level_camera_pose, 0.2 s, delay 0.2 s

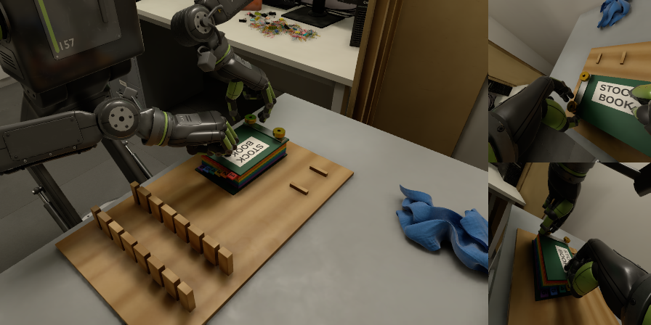R -42 453 576, 41 90 15, 85 -44 29, 0, tips 21 44 80, 17 51 125, 6 44 74, -10 40 67, -23 39 60. L 8 438 688, 0 100 0, -99 0 -13, 39, tips 15 -20 124, 23 -74 125, 6 -73 125, -10 -40 66, -21 -39 59. Base. Camera 1314, -1 64 77, 100 1 0
R489613394541590515585456529000t500500500i500500500m500500500r500500500l500500500 L502609422500600500401500487039t500500500i500500500m500500500r500500500l500500500 B500500500

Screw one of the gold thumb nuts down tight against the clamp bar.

R489616393540591514586458529000i500496498m500500501 L502610422500600500405500469039i500499500m500499500
